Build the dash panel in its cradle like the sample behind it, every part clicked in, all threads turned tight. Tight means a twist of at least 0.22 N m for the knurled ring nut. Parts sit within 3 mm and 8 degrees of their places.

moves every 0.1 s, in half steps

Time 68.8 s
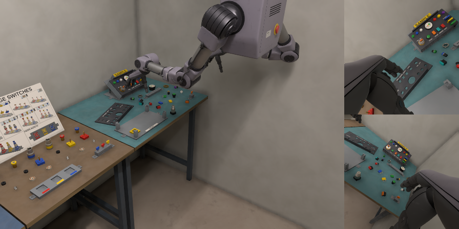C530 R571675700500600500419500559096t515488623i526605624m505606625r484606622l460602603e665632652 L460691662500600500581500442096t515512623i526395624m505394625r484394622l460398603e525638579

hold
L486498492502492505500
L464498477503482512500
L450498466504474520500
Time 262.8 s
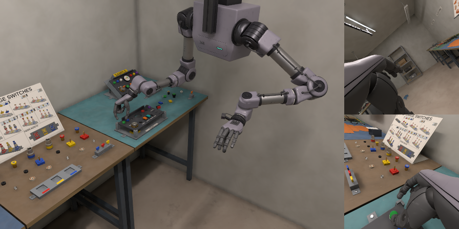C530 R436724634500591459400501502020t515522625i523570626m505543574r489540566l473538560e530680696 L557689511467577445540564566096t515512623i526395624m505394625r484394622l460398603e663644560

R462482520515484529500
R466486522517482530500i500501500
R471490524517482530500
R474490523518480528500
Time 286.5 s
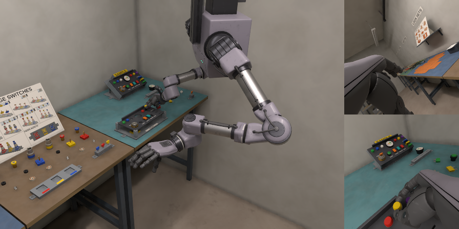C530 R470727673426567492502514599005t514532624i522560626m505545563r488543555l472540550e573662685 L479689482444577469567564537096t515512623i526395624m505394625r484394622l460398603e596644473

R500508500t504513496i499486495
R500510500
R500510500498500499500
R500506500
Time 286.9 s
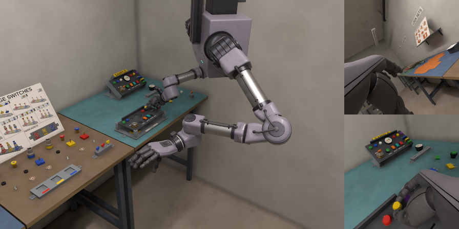C530 R470729673427568490502517599005t515532624i522560626m505545563r488543555l472540550e572662686 L479689482444577469567564537096t515512623i526395624m505394625r484394622l460398603e596644473

R500504500
hold
hold
hold
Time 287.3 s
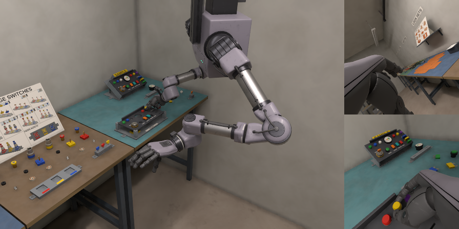C530 R470729673427568490502517599005t515532624i522560626m505545563r488543555l472540550e572662685 L479689482444577469567564537096t515512623i526395624m505394625r484394622l460398603e596644473

R500502500
R500506500
hold
R500504500t502510497i499490496
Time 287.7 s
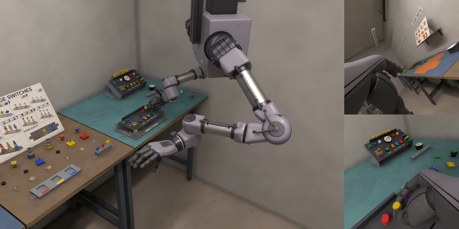C530 R470730673427568490502517599005t515532624i522560626m505545563r488543555l472540550e572662685 L479689482444577469567564537096t515512623i526395624m505394625r484394622l460398603e596644473

Rt501503499i500496499
Rt500499500i500501500
hold
Ri500501500
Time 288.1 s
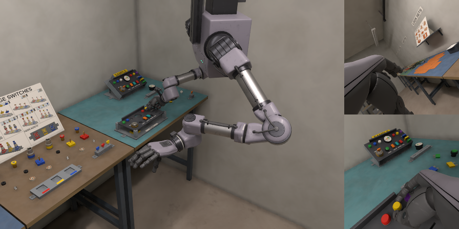C530 R470730674427568490502517599008t515530624i522561626m505545563r488543555l472540550e572662685 L479689482444577469567564537096t515512623i526395624m505394625r484394622l460398603e596644473

Rt500499500
Rt500497500i500503500
Rt500495500i500504500
Rt500497500m500500501r500499501l500500501
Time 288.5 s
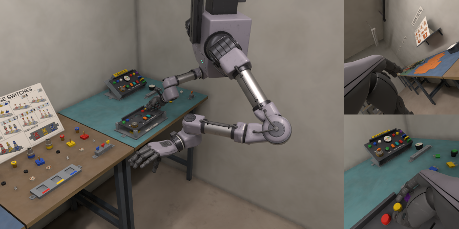C530 R470730673427568490502517599012t515527624i522564626m505545563r488543555l472540550e572662685 L479689482444577469567564537096t515512623i526395624m505394625r484394622l460398603e596644473

Rt500499500i500503500m500499505r500498505l500499504
Ri500501500m500500506r500497506l501498506
Rm500500506r500498507l501498506
Rm500500505r500499505l500498505
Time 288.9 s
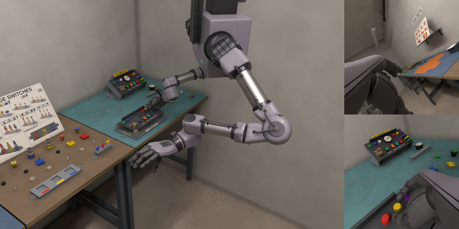C530 R470730673427568490502517599014t515526624i522566626m505545569r489540562l473538556e572662685 L479689482444577469567564537096t515512623i526395624m505394625r484394622l460398603e596644473

Rm500499504r500500504
Rm500499503r500500502
R500498500
R501492498
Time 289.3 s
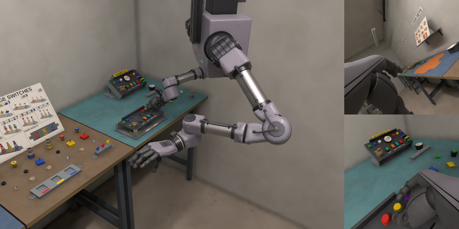C530 R470730673427568490502517599013t515526624i522566626m505544573r489540565l473537559e572662685 L479689482444577469567564537096t515512623i526395624m505394625r484394622l460398603e596644473

R501484498
R500480500
R498482504500500504500t500499501i500502500m500500501
R502490519501500516500t500495501i500505500r500500501
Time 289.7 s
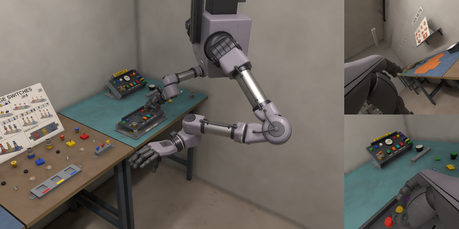C530 R470726674425566490502517599015t515526625i522567626m505544574r489540565l473537559e572661687 L479689482444577469567564537096t515512623i526395624m505394625r484394622l460398603e596644473

R508500535503502528500t500492500i501508500l500500501
R513504548504496535500
R513504552504488535500
R512502556505480527500
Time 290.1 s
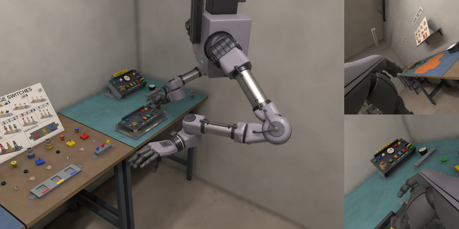C530 R472726684413547487492514599025t515518624i523575626m505544574r489540566l473537560e577656690 L479689482444577469567564537096t515512623i526395624m505394625r484394622l460398603e595644473

R510502560507472519500
R509502561508468510500
R508500559509466504500
R504498554509466500500
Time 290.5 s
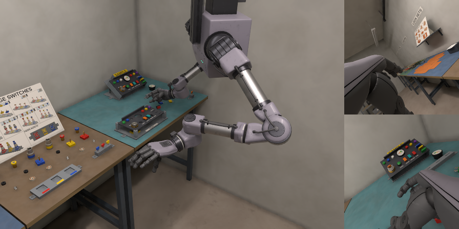C530 R473726696415542468467507594026t515518624i523575626m505544574r489540566l473537560e576647701 L479689482444577469567564537096t515512623i526395624m505394625r484394622l460398603e595644473

R502498554509466495500
R500498553509468491500
R497500554508468486500
R495498555509468484500
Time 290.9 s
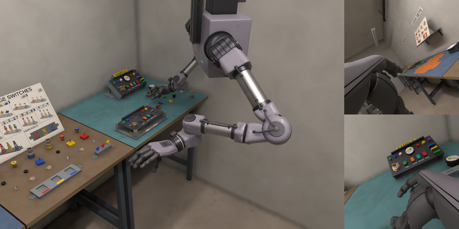C530 R474726707430551451445505583026t515518624i523575626m505544574r489540566l473537560e568637712 L479689482444577469567564537096t515512623i526395624m505394625r484394622l460398603e595644473

R492498556510470483500
R490498559511474481500
R491498564513476477500
R491498568513478475500
